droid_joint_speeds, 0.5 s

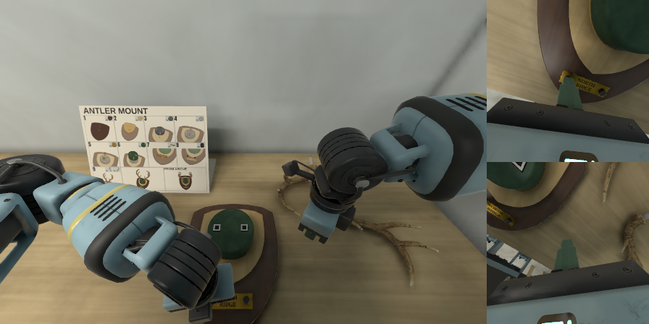R joints 136 39 -112 130 -78 74 32, 351 -148 1001, -2 -1 -100, 81 -59 -1, 0. L joints 104 24 -100 140 75 -87 126, 253 73 907, 1 0 -100, 16 -99 0, 0. Torso joints 448. Base. Head 0 42. Camera 172 0 1369, 74 0 -67, 0 -100 0

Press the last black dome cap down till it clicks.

[0.00, 0.00, 0.00, -0.01, 0.01, 0.00, 0.00, 1.00, -0.01, 0.00, -0.07, -0.02, -0.06, 0.05, -0.01, 1.00, -0.002, 0.000, 0.000, 0.000, 0.00, 0.00]
